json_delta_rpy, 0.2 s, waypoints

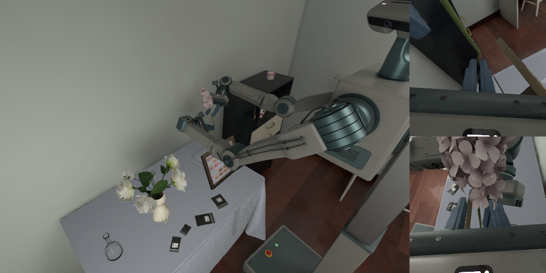R 705 147 1146, -28 78 -56, 96 25 -12, 34. L 715 126 1035, -7 -90 -44, -88 26 -39, 3. Camera -69 803 1715, 64 -50 -58, -62 -78 0

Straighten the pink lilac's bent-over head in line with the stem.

{"right": {"position": {"x": 0.1, "y": -0.2, "z": 0.0}, "grip": 0.00}, "left": {"position": {"x": 0.0, "y": -0.1, "z": 0.0}, "grip": 0.00}}
